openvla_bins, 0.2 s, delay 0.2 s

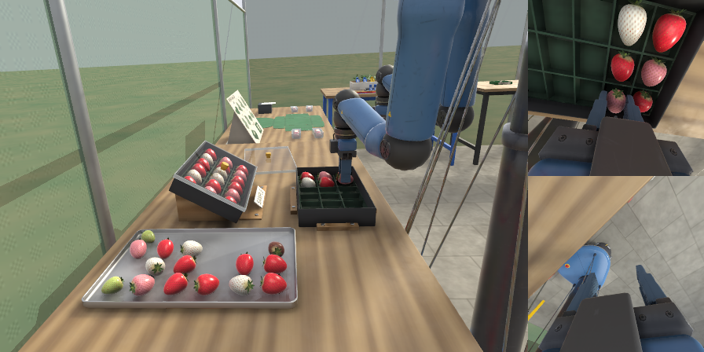R 448 -145 1325, 5 94 33, 55 -31 78, 71. L 247 0 1081, 5 94 33, 7 -34 94, 32. Base. Camera 421, -5 -94 -34

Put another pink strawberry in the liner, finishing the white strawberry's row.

128 128 128 128 128 128 191 128 129 129 128 128 128 99 128 128 128
